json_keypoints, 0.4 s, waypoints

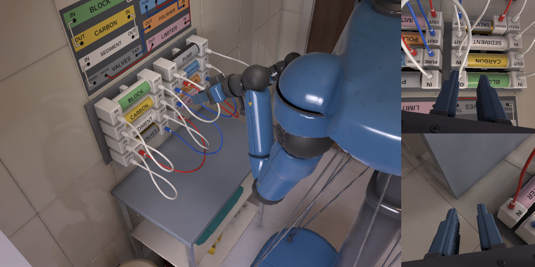R 526 -359 895, 64 45 -62, 0 81 59, 28. L 479 47 1147, 82 9 -57, 0 99 16, 28. Base. Camera -64 728 1831, 45 -56 -70, -81 -59 -5
{"right": {"points": [448.8, -413.2, 969.3, 526.1, -378.5, 881.1, 526.0, -339.9, 909.1]}, "left": {"points": [381.2, 36.6, 1215.0, 479.2, 71.0, 1150.3, 479.2, 24.0, 1142.9]}, "base": [0.0, 0.0, 0.000]}

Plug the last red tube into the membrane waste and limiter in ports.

{"done": true}
